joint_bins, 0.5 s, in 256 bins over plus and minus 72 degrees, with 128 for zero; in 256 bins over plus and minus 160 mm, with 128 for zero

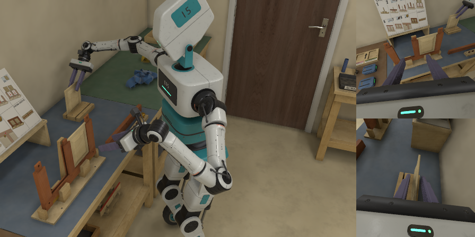R joints 64 84 -74 52 -38 74 -92, 472 -595 162, 53 51 -68, 72 -69 5, 34. L joints 36 57 -1 117 -82 80 -15, 480 222 352, 49 -69 -53, -82 -58 0, 66. Torso joints 380. Base. Camera 715 1294 1194, -36 -74 -56, -91 42 2

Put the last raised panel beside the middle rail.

125 124 127 129 129 122 128 67 128 128 128 128 128 128 128 132 128 128 128 128
